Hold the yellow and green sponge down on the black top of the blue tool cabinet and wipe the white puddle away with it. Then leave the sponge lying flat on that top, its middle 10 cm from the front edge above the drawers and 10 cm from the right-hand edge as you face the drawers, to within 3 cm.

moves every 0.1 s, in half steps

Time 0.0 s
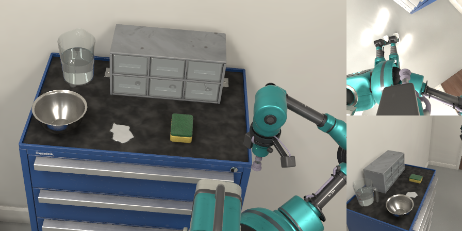C541 R564748491500600501575500566040e625736493

hold
R492506523500506500500
R478514556500514500500
R470520581498520499500
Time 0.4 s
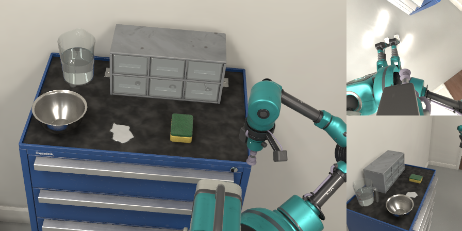C541 R560750499500600500579500561040e624736494

R467522590500524500500
R465524594502524501500
R465524594502524501500
R463524595502524501500
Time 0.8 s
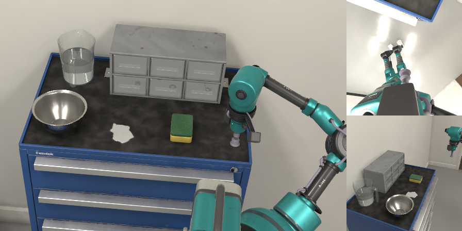C541 R553755520500600499589500545040e617733499

R463524595502524501500
R465524594502526501500
R465524594502526501500
R463524595502524501500
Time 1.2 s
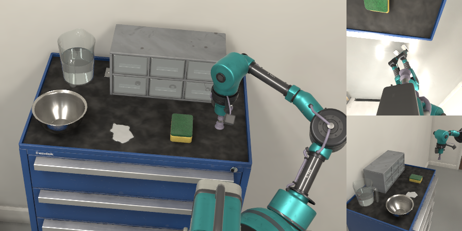C541 R545760541501600499596500527040e606728505

R464528593502524501500
R466534592502524501500
R467540590504524501500
R466548586504524501500
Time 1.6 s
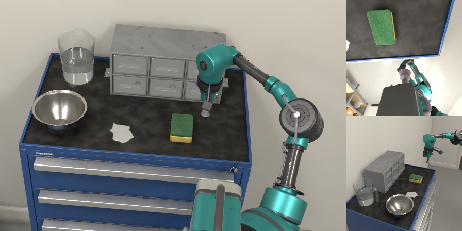C541 R538768561501600499600499509040e590728512

R467554582502524501500
R473552573502522501500
R477544562504520501500
R484528539502512501500
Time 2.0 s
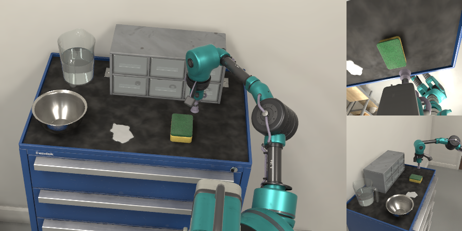C541 R532779576501600499600499494040e576735520

R492512516501504503500
hold
hold
hold
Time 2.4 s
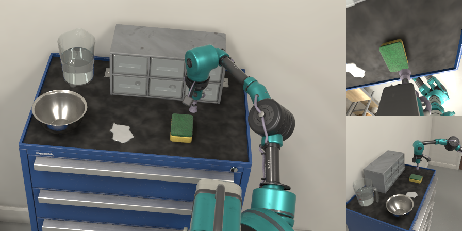C541 R532780577500600500600500493040e575737521

R498504499
R495524502
R490544505
R487552506
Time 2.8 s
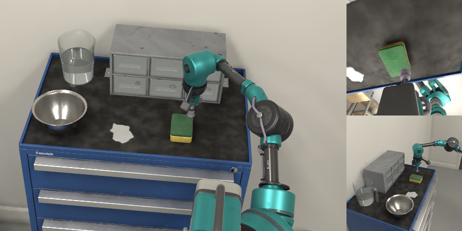C541 R530786577500600500600500493040e574739522

R488554504
R493548502
R498538499
R500528500
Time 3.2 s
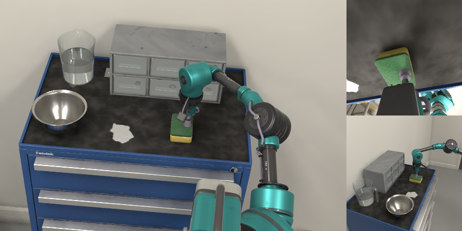C541 R529796578500600500600500493040e574742524

R494520500
R479512499
R463506498
R448504497501500503500e470518507
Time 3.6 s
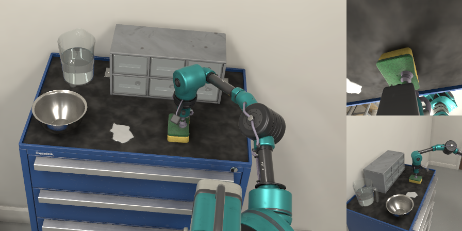C541 R523797577499600500600501493040e570743524

R437504497502500505500e466520505
R436504497507500511500e473512503
R432502495509500518500e483506500
R434502496511500523500
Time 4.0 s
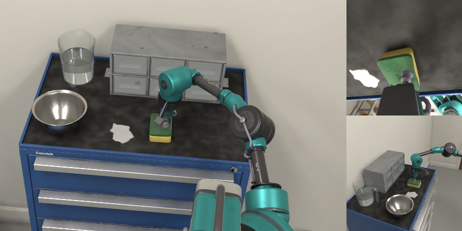C541 R509797577489599505599512493040e565746525

R434502496514500526500
R432502495513500530500
R432502495515500531500
R434502496515500531500
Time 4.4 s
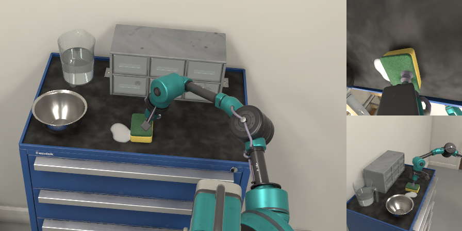C541 R495797576468593516594533495040e564747525

R436502495515500531500
R438502496512500527500
R440502496511500523500
R449504495509500518500
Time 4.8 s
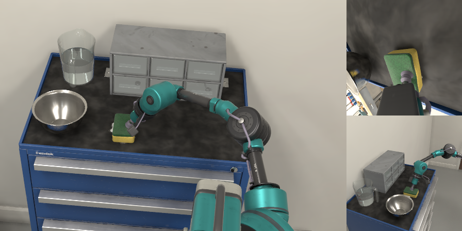C541 R482797575452584524586550499040e563749526

R461500495506498513500
R477484498
R491472501
R480476502
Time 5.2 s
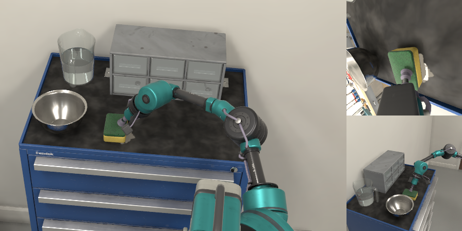C541 R478793575448582525584554500040e561748526

R462486500503500503500e472518501
R454492499502500505500e473550510
R469496504e478550509
hold
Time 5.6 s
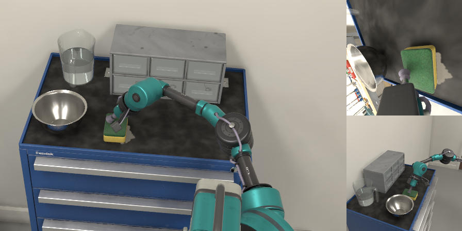C541 R470792575446580526583555501040e555756527

hold
hold
R500502500
R498516499
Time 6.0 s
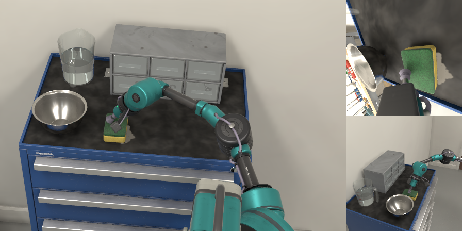C541 R470792575446580526583556501040e555756527

R498528499
R500528500
R507522498
R520514496
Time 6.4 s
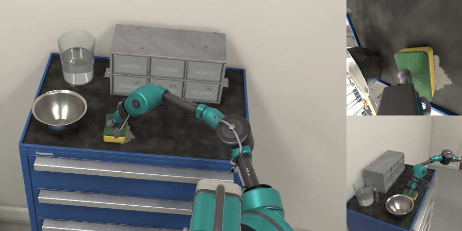C541 R471797575446580526583556501040e555758527

R537508498499500497500
R552506497496500492500
R563506496494500487500
R566506498489500482500
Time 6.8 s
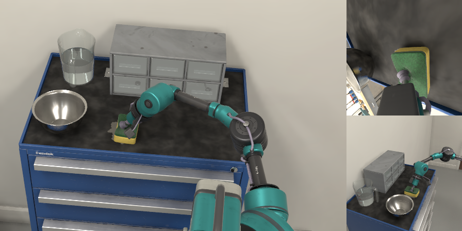C541 R482797574451584524586550499040e564756528

R566506498487500476500
R566506498486500472500
R568506500485500469500
R567506502485500469500
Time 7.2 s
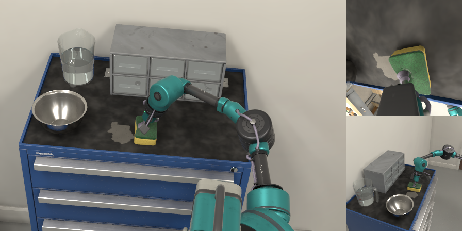C541 R496797573469594515595532495040e568753528

R567506502486500468500
R568504500485500469500
R568504500485500471500e506502500
R568504500488500475500
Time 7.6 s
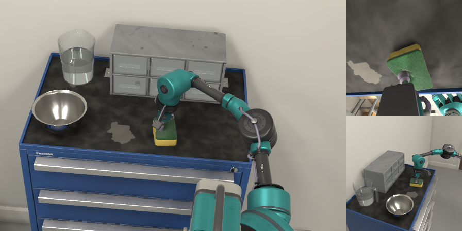C541 R510797573490599504599510493040e569752527

R570506501491502478500
R570504501493500485500
R567504502494500492500
R567504502498500495500
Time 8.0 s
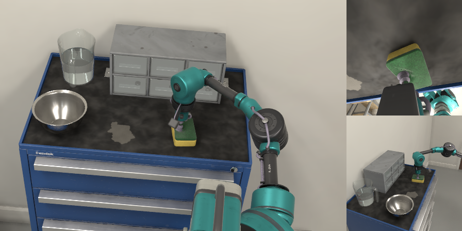C541 R525798574499600500600501493040e576751527

R570504501
R568504500
R566504499
R559504499
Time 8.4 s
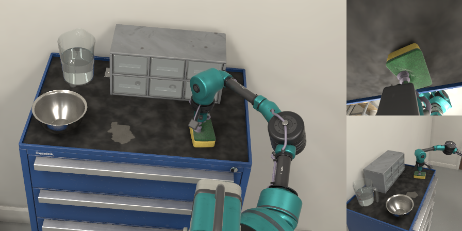C541 R539797573500600500600500493040e588751525

R551504501
R538504500
R527506501
R516504501
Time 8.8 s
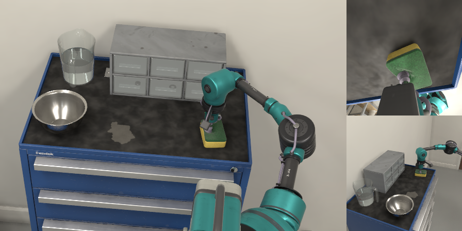C541 R546798573500600500600500493040e595752523

hold
hold
hold
R503480499
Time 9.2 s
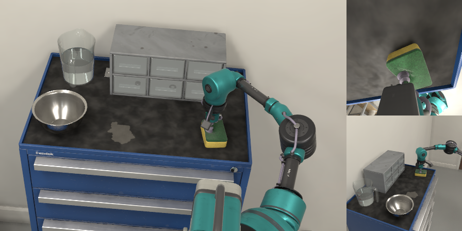C541 R546797573500600500600500493040e595752523

R503454499
R502428501
R500412500e484474497
R500410500
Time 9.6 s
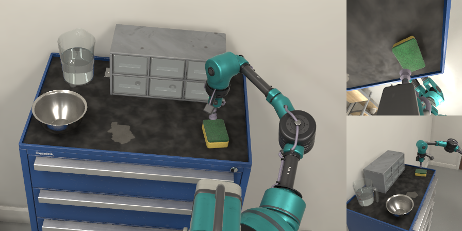C541 R546780573500600500600500493040e593747522

R500420500
R498452499
hold
hold
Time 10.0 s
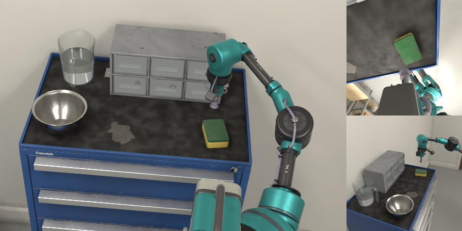C541 R546772573500600500600500493040e590743521

hold
R500500500
hold
hold
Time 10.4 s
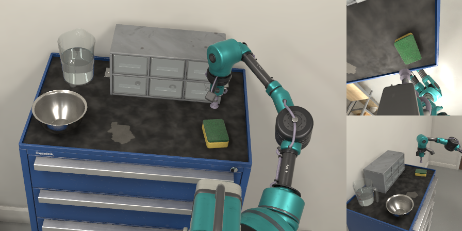C541 R546772574500600500600500493040e590743521

hold
hold
hold
hold
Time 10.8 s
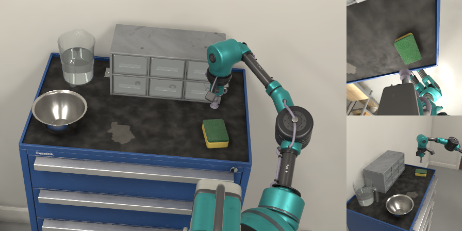C541 R546772574500600500600500493040e590743521

hold
hold
hold
hold
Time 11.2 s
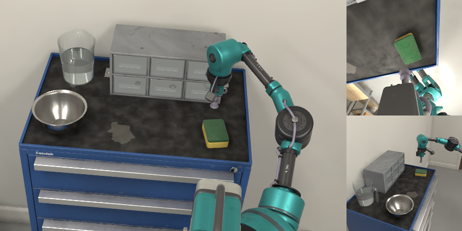C541 R546772574500600500600500493040e590743521

done
